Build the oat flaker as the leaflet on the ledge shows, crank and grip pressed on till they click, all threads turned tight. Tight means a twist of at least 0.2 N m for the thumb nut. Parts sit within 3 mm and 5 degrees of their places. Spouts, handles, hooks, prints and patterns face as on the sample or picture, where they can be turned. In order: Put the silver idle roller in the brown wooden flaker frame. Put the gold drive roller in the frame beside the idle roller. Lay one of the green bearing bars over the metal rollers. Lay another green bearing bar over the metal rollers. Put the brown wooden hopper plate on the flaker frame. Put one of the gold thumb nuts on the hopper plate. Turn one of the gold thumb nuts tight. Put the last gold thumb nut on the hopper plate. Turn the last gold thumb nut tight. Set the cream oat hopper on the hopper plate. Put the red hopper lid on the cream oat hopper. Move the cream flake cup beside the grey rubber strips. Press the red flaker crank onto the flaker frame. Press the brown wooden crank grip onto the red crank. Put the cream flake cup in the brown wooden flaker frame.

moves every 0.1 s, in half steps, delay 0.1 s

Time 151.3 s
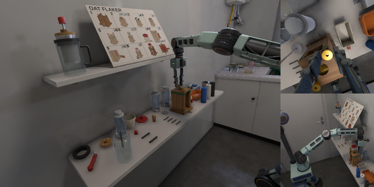C519 R563573498501600501586499552034e594509416

R497498503501422503500
R497496503501400503500
R500498500499396502500
R500500500499394502500e507494505
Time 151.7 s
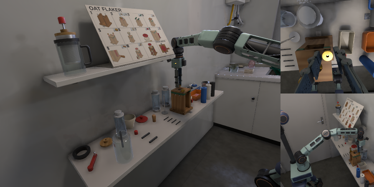C519 R563572498499600502552499586034e596507416

R500500500499394502500
R500500500499396502500
R500500500501394503500
R500500500501394503500
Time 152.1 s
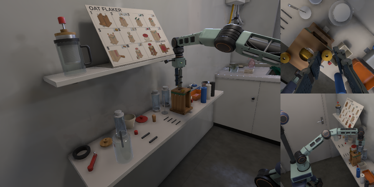C519 R563572498499600500474500597034e598505418

R499500497499396502500
R500498500499396502500e507500509
R500498500499394502500
R499502497499394502500
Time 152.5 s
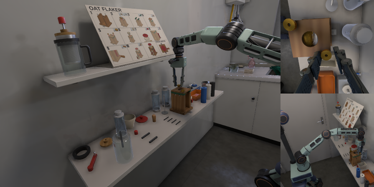C519 R563572499498600499413499549034e600503419

R500500500499394502500
R502500501499396502500
R500500500499396502500
R500500500501396503500
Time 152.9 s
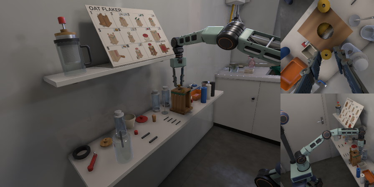C519 R563572498499600497404499471034e602503422

R500500500501394503500e502498501
R500500500499396502500
R498500499499394502500
R500500500499396502500
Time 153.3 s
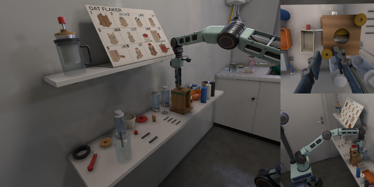C519 R563572498501600498454498411034e604503423

R501498498499394502500
R500500500499394502500
R500500500501396503500
R500500500501396503500e503488497
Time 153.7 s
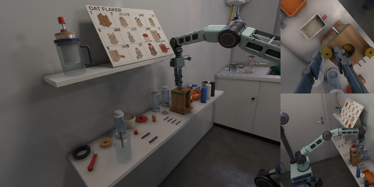C519 R563572498502600498532498405034e606501424

R500500500499394502500
R500500500499396502500
R500500500499394502500
R500500500501396503500
